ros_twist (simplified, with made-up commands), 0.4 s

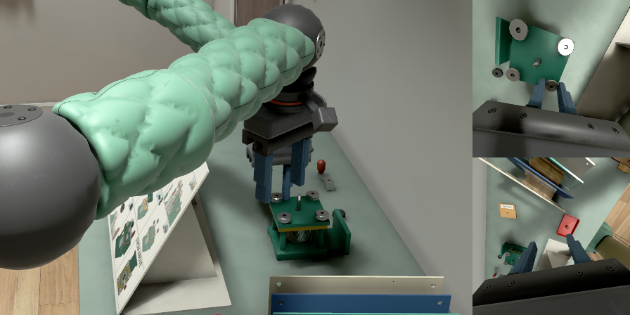R 789 -111 312, 0 0 -100, -77 -64 0, 58. L 835 231 96, 0 0 -100, -99 -16 0, 25. Camera 646 -1041 845, 8 88 -46, 100 -7 2

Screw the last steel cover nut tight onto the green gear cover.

right_twist: {linear: {x: 0.000, y: 0.001, z: 0.000}, angular: {x: 0.00, y: 0.00, z: 0.00}}
right_gripper: {position: 0.058}
left_twist: {linear: {x: 0.001, y: -0.001, z: 0.000}, angular: {x: 0.00, y: 0.00, z: 0.04}}
left_gripper: {position: 0.018}
